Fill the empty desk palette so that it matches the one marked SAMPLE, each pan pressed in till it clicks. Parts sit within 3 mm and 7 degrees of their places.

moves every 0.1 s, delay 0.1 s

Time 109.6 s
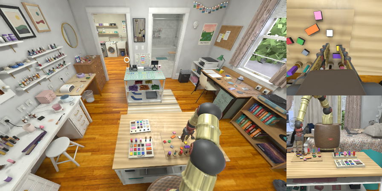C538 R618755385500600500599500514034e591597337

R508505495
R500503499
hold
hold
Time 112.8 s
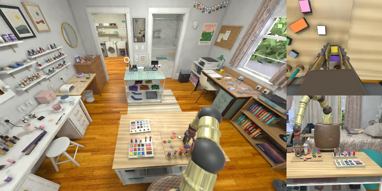C538 R622765383500600500599500515027e596605338

R483477511
R468481520
R457489526
R455495529
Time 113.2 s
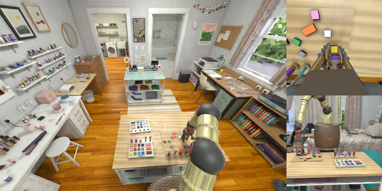C538 R616757388500600500599500515027e590600339

R455498529
R455498528
R455498528
R455498529
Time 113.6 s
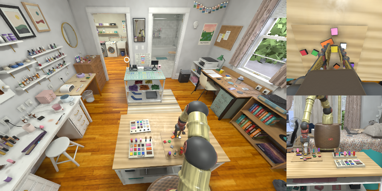C538 R598756400501600499599499515027e578600344

R455498530501501500500
R454498529
R454498529
R454498529
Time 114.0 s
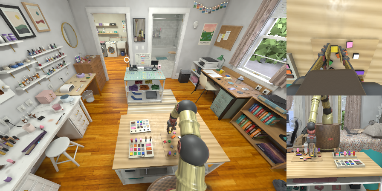C538 R580756412501600499599499514027e567604350

R455498529
R455499529
R455498530
R454499528
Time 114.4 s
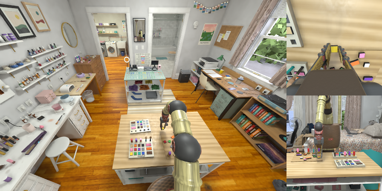C538 R564756423501600499599499514027e556609355

R454498529
R455498529
R455498529
R455498529
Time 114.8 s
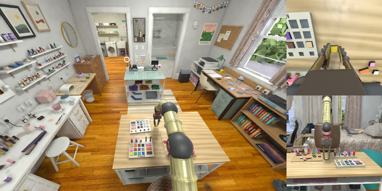C538 R543756436501600499599499514027e545617358

R455499529
R456499528
R460502525
R467505520
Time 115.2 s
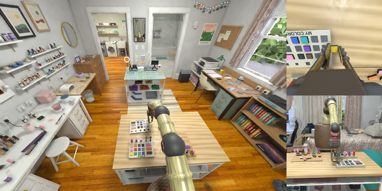C538 R525757449501600499599500514027e535628362

R481507511501501501500
R494507503
R501503499
hold
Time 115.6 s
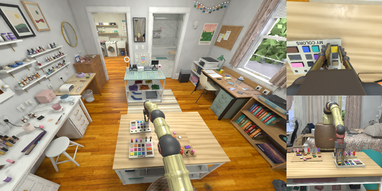C538 R516760454500600500599500513027e531639362

hold
hold
hold
hold
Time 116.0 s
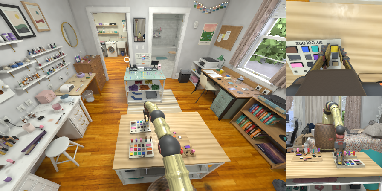C538 R516760454500600500599500513027e531639363

hold
R501497498
hold
hold
R501498498
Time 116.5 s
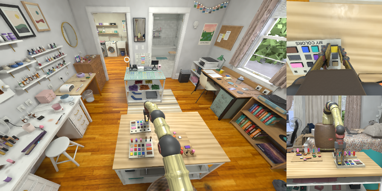C538 R516760454500600500599500513027e531639363

hold
R501498498
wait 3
R501500498
R501502497
R501504497
R500505498
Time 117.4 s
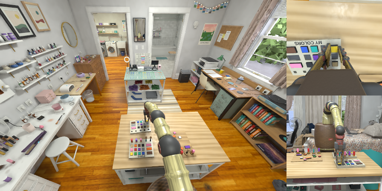C538 R516761454500600500599500513027e531640363

R500504499
R501504498
hold
R501502498
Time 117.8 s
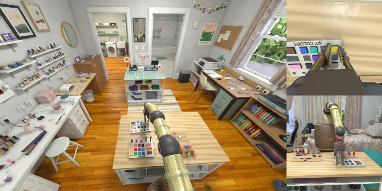C538 R516763455500600500599500513027e531642364

hold
hold
R501502498500500499510
R501502498500500499507
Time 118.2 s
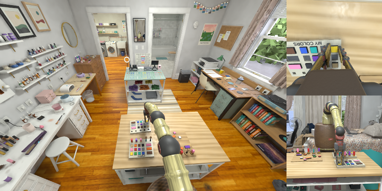C538 R516763455500600500599500513027e531642364

hold
hold
hold
hold
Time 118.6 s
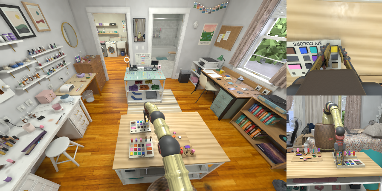C538 R516763455500600500599500513034e531642364

R500498498500500500500
R500491498
R495489496
R486490494
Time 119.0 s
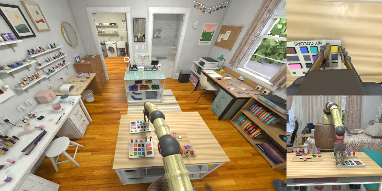C538 R516761454500600500599500513034e531641363

R484501492
R490513495
R498517497
R500515498
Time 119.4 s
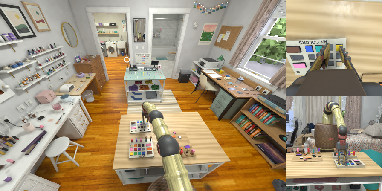C538 R511761454501600501599499513035e528640364

hold
hold
hold
R500499497
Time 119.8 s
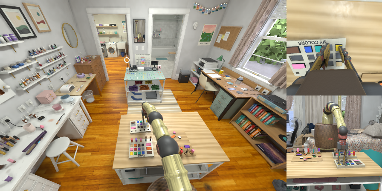C537 R511762456502600500599498513035e527643365

R504485495
R520478488
R538474481500499502500
R550481475500499501500
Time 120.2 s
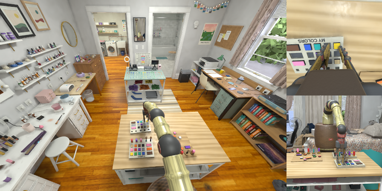C538 R517757450501600500599499513034e530634361

R551490475500499501500
R550498477
R549500479499499500500
R549499478
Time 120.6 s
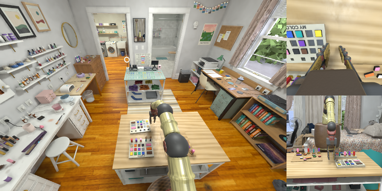C538 R536754442500600501599500515034e540620360

R549498477
R549497476500499499500
R549497476
R548498476500499500500
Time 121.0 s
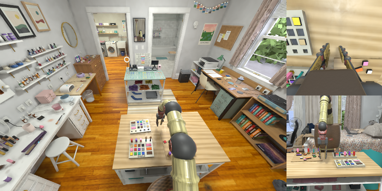C538 R556754433500600500599500516034e551613357

R548498477499499500500
R548499477
R548498478500499499500
R548499476
